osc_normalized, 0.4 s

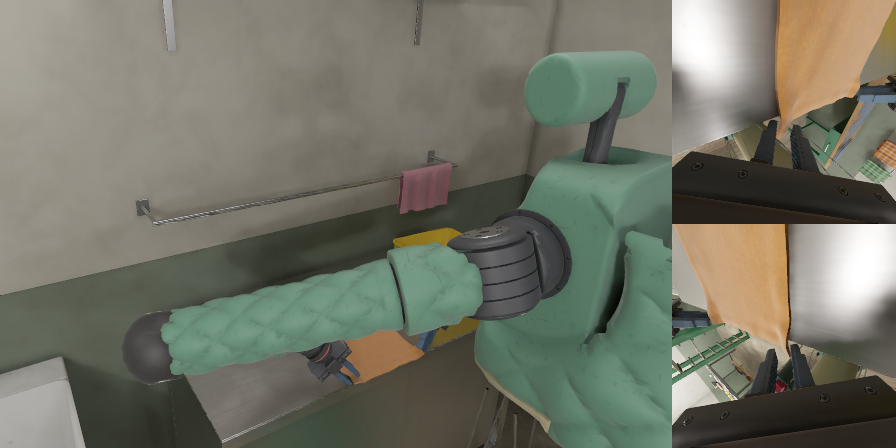R 491 -118 28, -14 65 -75, 3 -75 -66, 20. L 520 137 29, -29 -60 -75, -21 -72 66, 20. Base. Camera -270 881 948, 70 -59 -40, -64 -77 3

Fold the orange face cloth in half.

[-0.039, -0.134, 0.063, -0.124, -0.129, 0.140, 0.50, -0.001, 0.183, 0.066, 0.083, -0.150, -0.139, 0.51, 0.000, 0.000, 0.000]
